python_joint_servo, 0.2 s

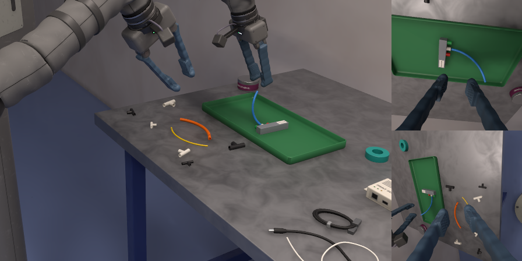R joints 72 35 -56 111 -137 101 73, 559 -52 1068, 32 44 -84, -51 -67 -55, 28. L joints 98 28 -103 76 -133 101 -119, 689 232 991, 25 25 -93, -70 72 0, 33. Camera 869 -1079 1446, -23 88 -42, 96 27 3
right.servo_j([1.248, 0.618, -0.981, 1.933, -2.385, 1.765, 1.281])
right.gripper.move(0.028)
left.servo_j([1.714, 0.493, -1.793, 1.322, -2.323, 1.767, -2.073])
left.gripper.move(0.033)

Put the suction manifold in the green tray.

right.servo_j([1.249, 0.618, -0.982, 1.934, -2.386, 1.766, 1.282])
left.servo_j([1.726, 0.498, -1.797, 1.335, -2.315, 1.785, -2.077])
